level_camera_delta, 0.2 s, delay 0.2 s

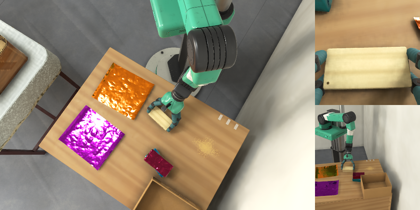R 8 996 157, -43 79 -45, -72 0 69, 104, tips 19 -61 147, 18 59 148, -18 59 148, -18 -60 148. Camera 1022, -1 98 21, 100 1 0

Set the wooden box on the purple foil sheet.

R465468490500498500484t500512502i500481501m500482502r500520501
